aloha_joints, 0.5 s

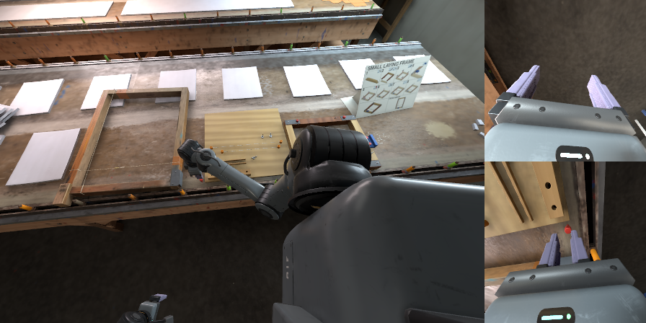R joints 3 1 26 96 -3 -99 -35, 417 -422 863, 1 0 -100, -20 98 -1, 24. L joints 9 -2 -15 77 -7 -86 22, 463 128 783, 0 0 -100, 0 100 0, 94. Torso joints 537. Base. Head -83 60. Camera 168 -66 1654, 6 -49 -87, -99 -12 0
[0.149, -0.030, -0.257, 1.345, -0.123, -1.497, 0.381, 1.00, 0.060, 0.019, 0.453, 1.671, -0.048, -1.720, -0.603, 0.26, 0.537, 0.000, 0.000, 0.000, -1.451, 1.052]

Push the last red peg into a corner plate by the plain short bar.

[0.149, -0.030, -0.257, 1.346, -0.123, -1.497, 0.381, 1.00, 0.050, 0.013, 0.449, 1.649, -0.060, -1.694, -0.616, 0.26, 0.537, 0.000, 0.000, 0.000, -1.451, 1.052]
